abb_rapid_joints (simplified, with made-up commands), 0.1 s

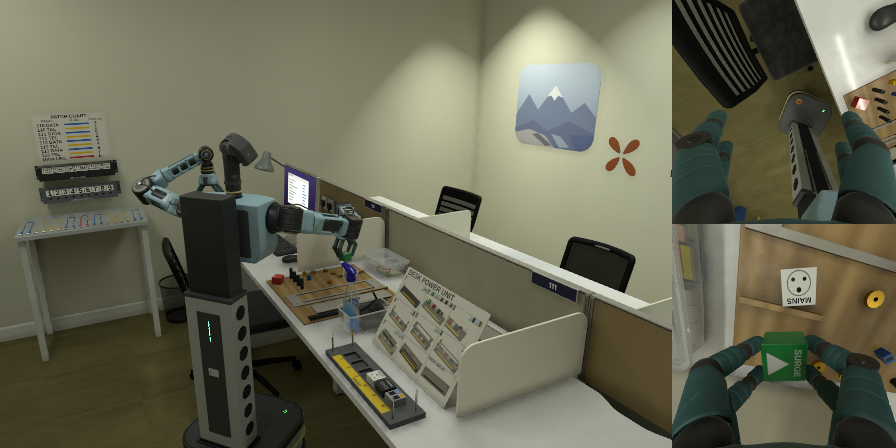R joints 70 36 -72 72 72 -89 -120, 570 -235 854, 1 -1 -100, -89 46 -1, 38, tips 18 -27 130, 19 28 131, -19 28 131, -19 -27 131. L joints 150 83 -112 126 -61 116 -22, 310 323 1126, 0 0 -100, 34 -94 0, 112, tips 19 66 131, 19 -66 131, -19 -66 131, -19 66 131. Torso joints 670. Base. Camera -1492 -1131 1672, 87 40 -28, 41 -91 -2
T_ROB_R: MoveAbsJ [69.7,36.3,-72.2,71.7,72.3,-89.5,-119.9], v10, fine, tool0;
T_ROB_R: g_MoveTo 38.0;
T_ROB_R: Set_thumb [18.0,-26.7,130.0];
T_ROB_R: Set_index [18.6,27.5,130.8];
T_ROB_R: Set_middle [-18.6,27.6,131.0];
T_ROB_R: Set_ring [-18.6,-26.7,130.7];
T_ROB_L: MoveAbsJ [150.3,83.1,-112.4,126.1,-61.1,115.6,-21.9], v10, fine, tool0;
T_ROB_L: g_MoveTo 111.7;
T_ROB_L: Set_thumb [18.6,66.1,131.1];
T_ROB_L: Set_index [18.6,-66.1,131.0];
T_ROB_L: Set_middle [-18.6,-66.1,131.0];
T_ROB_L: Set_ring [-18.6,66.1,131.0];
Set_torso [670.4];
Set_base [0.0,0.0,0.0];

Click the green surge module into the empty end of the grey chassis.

T_ROB_R: MoveAbsJ [68.0,46.9,-70.0,91.7,74.9,-93.9,-111.1], v800, fine, tool0;
T_ROB_R: g_MoveTo 23.3;
T_ROB_R: Set_thumb [18.2,0.0,119.3];
T_ROB_R: Set_index [18.6,-14.4,109.1];
T_ROB_R: Set_middle [-18.6,-14.4,109.2];
T_ROB_R: Set_ring [-18.6,14.4,109.1];
